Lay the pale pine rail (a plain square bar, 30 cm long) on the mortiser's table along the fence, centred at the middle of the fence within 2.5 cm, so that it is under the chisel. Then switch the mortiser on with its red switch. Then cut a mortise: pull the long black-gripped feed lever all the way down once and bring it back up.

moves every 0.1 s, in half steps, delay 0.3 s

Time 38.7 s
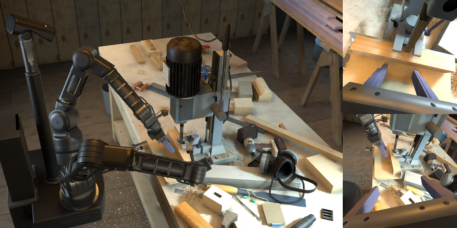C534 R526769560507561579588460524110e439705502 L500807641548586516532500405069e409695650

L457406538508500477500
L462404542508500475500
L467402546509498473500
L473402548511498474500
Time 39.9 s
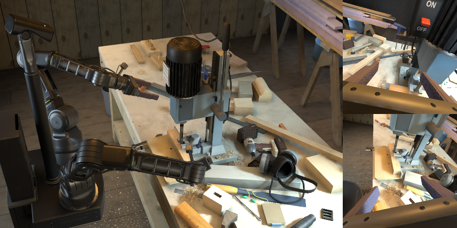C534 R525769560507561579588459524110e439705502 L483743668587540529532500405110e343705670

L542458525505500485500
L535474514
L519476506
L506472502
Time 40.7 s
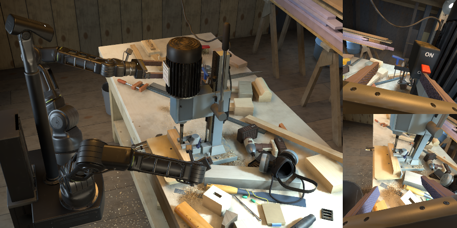C534 R525769560507561579588459524110e439705502 L495722679593519531532501405110e348702669

L440498496
L425510508
L426518525e426560500
L433524536e433564498
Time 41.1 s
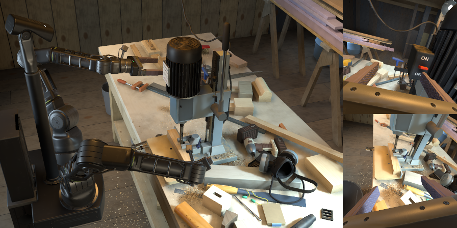C534 R526769560507561579588460524110e439705502 L489718677593518531532501405110e344705669

L438528545
L447526545
L470514526
L491504508
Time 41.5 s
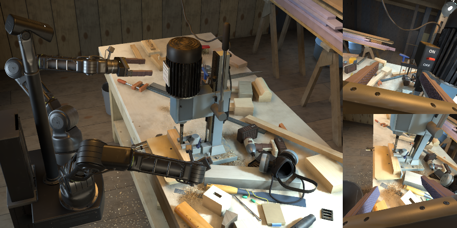C534 R525769560507561579588459524110e439705502 L474723683593517531532500405110e328717669

hold
hold
hold
hold
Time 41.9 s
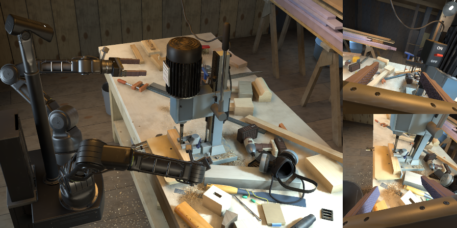C534 R525769560507561579588459524110e439705502 L468726688593517531532500405110e321725667

L499500502
hold
hold
L497498501
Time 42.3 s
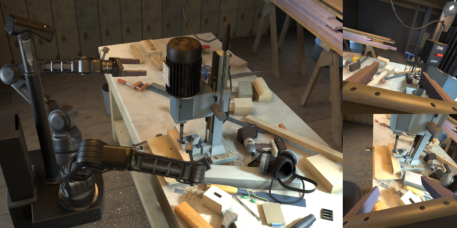C534 R525769560507561579588459524110e439705502 L468726688593518532532500405110e321725667

hold
hold
hold
hold
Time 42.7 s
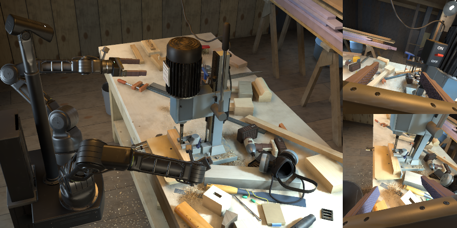C534 R525769560507561579588459524110e439705502 L468726689593518532532500405110e321725667

hold
hold
hold
hold
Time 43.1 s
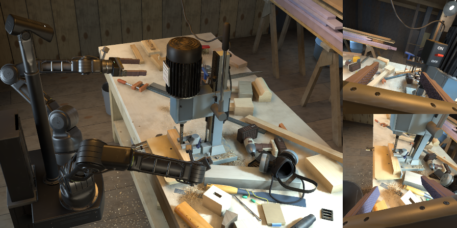C534 R525769560507561579588459524110e439705502 L468726689593518532532500405110e321725667

hold
hold
hold
hold
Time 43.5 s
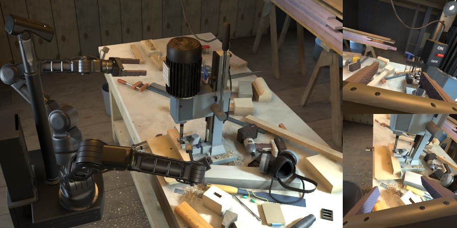C534 R525769560507561579588459524110e439705502 L468726689593518532532500405110e321725667

hold
hold
hold
hold
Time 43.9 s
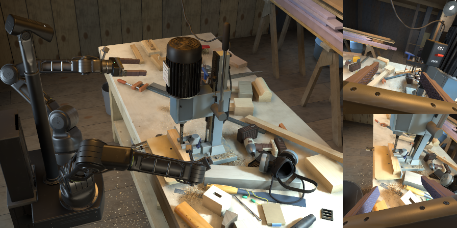C534 R525769560507561579588459524110e439705502 L468726689593518532532500405110e321725667

hold
hold
hold
hold
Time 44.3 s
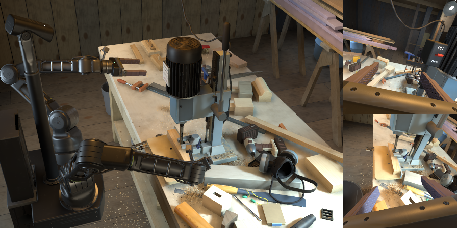C534 R525769560507561579588459524110e439705502 L468726689593518532532500405110e321725667

hold
hold
hold
hold
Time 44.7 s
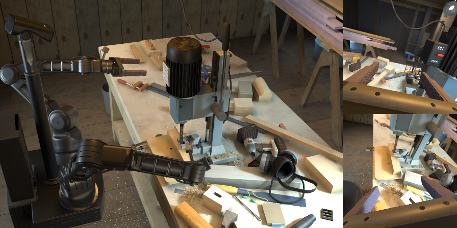C534 R525769560507561579588459524110e439705502 L468726689593518532532500405110e321725667

hold
hold
hold
hold
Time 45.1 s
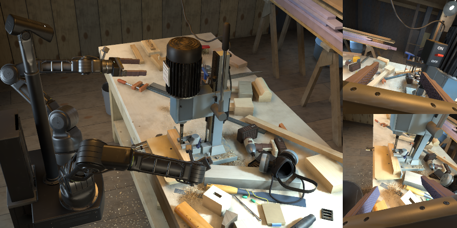C534 R525769560507561579588459524110e439705502 L468726689593518532532500405110e321725667

hold
hold
hold
hold
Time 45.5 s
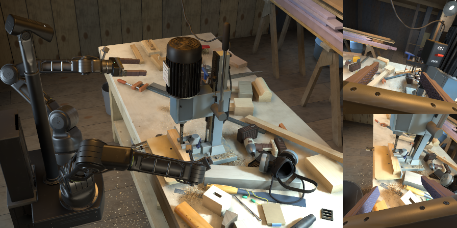C534 R525769560507561579588459524110e439705502 L468726689593518532532500405110e321725667

hold
hold
hold
hold
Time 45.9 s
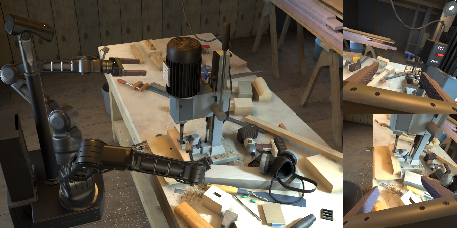C534 R525769560507561579588459524110e439705502 L468726689593518532532500405110e321725667

hold
Re498510482
Re498520468
Re497526465
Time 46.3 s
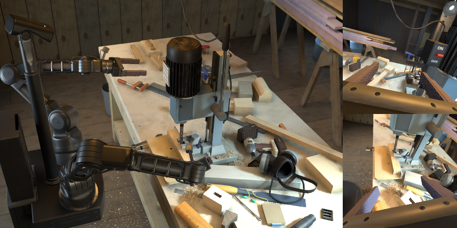C534 R525769560507561579588459524110e439705502 L468726689593518532532500405110e321725667

R498500499e497528465
Re500532464
Re500534464
R496486501502496494460e495532466
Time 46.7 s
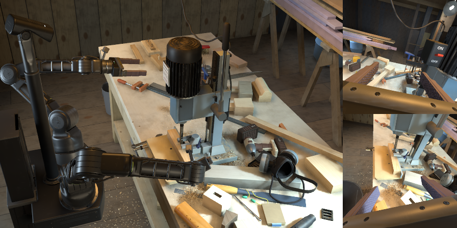C534 R525769560507562579588459524110e438711495 L468726689593518532532500405110e321725667

R485442501506484470460e472516471
R473398504509472448460e453512471
R468380508511468438500e452520467
R468378514509470436464e463526466
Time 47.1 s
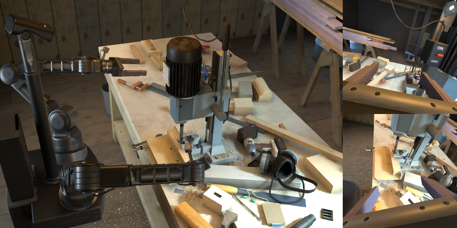C534 R525766560508560580585455526110e438716489 L468726688593518532532500405110e321725667

R471380524510472434500e474526472 L500500500
R472382533508472433500
R474382538506474432500
R479382544506478432500
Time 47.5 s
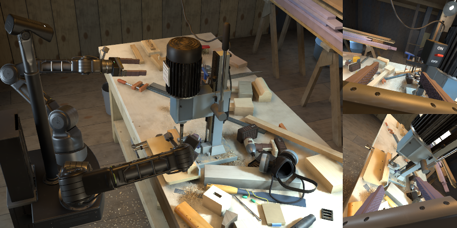C534 R518740562516549586548420537079e428719482 L468725688593518532532500405110e321725667

R481384550507480430500
R484386554505482430500e518500504
R491388558502486431500
R497390564501490429500
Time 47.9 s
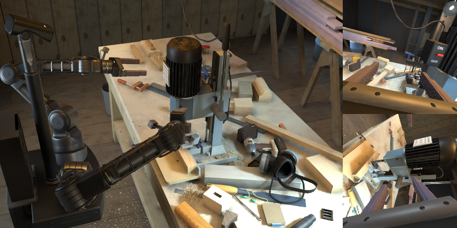C534 R513714570522536591494408538065e426723479 L468726688593518532532500405110e321725667

R504394569501492429500
R514398570499494428500
R527404575499496430500
R541410577499500430500
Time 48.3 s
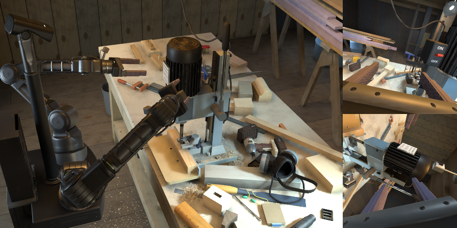C534 R512687586529519594438429533065e434721483 L468726688593518532532500405110e321725667

R558422577497504427500
R572434573498506432500
R586450571502508446500
R594462570507510462500
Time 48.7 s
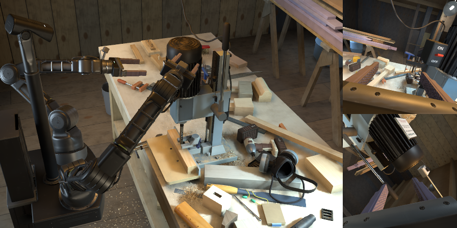C534 R519669600533506594412467533065e444717491 L468726689593518532532500405110e321725667

R596470571514510477500
R596474573518510489500
R589476579519508494500
R577476583519508494500
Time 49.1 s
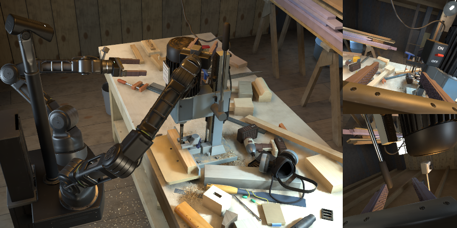C534 R537658616537491592407501538065e460716508 L468726689593518532532500405110e321725667

R558480577516508495500
R538484562511506498500
R519492532506504500500
hold
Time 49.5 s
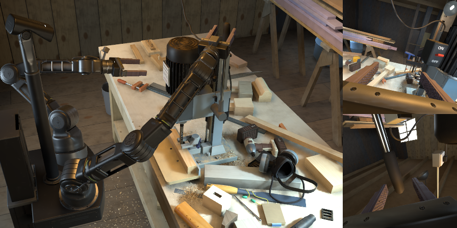C534 R556652634541476588409501542065e473719531 L469726689593518532532500405110e321724667

hold
hold
hold
R498498499
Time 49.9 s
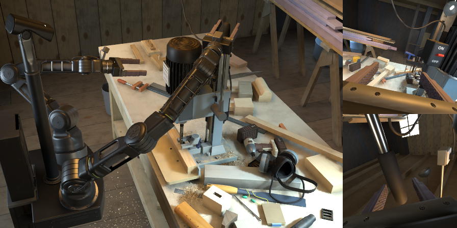C534 R559651640542473586410500544065e475720544 L468726689593518532532500405110e321725667

R496498499
R495498496
hold
hold
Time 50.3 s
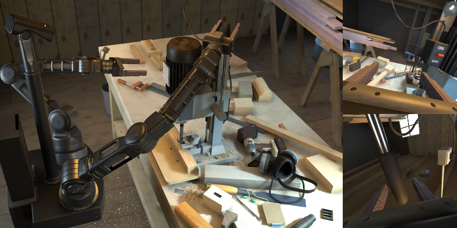C534 R559651640543473586410500544065e475720544 L468726689593518532532500405110e321724667

hold
hold
hold
hold
